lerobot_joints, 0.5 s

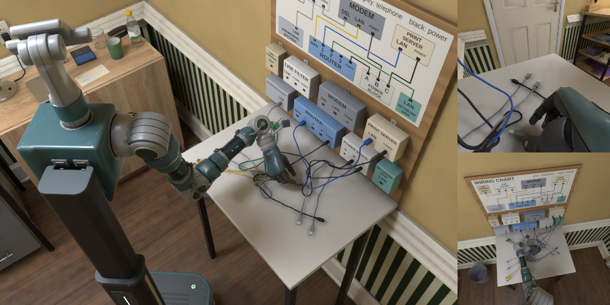R joints 12 5 42 86 -56 -105 144, 273 -549 43, -4 -61 -79, -100 7 0, 9, tips 15 30 124, 15 64 126, 7 44 74, -10 40 66, -21 39 59. Torso joints 865. Base. Camera -626 -485 1248, 64 11 -76, 8 -99 -8
{"j1.pos": 12.5, "j2.pos": 5.1, "j3.pos": 41.7, "j4.pos": 85.7, "j5.pos": -55.9, "j6.pos": -104.8, "j7.pos": 143.7, "grip.pos": 10, "thumb_x.pos": 14.7, "thumb_y.pos": 29.9, "thumb_z.pos": 124.5, "index_x.pos": 15.3, "index_y.pos": 64.3, "index_z.pos": 125.7, "middle_x.pos": 6.6, "middle_y.pos": 43.8, "middle_z.pos": 74.3, "ring_x.pos": -9.7, "ring_y.pos": 40.3, "ring_z.pos": 65.7, "little_x.pos": -21.3, "little_y.pos": 39.4, "little_z.pos": 59.3, "t1.pos": 864.7, "forward.pos": 0.0, "left.pos": 0.0, "turn_left.pos": 0.0}

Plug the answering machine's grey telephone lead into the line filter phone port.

{"j1.pos": 12.6, "j2.pos": 6.7, "j3.pos": 42.9, "j4.pos": 80.1, "j5.pos": -54.5, "j6.pos": -100.2, "j7.pos": 146.2, "grip.pos": 10, "thumb_x.pos": 14.5, "thumb_y.pos": 29.4, "thumb_z.pos": 124.5, "index_x.pos": 15.2, "index_y.pos": 64.2, "index_z.pos": 126.2, "middle_x.pos": 6.6, "middle_y.pos": 43.8, "middle_z.pos": 74.3, "ring_x.pos": -9.6, "ring_y.pos": 40.3, "ring_z.pos": 65.6, "little_x.pos": -21.1, "little_y.pos": 39.4, "little_z.pos": 59.4, "t1.pos": 864.7, "forward.pos": 0.0, "left.pos": 0.1, "turn_left.pos": 0.0}
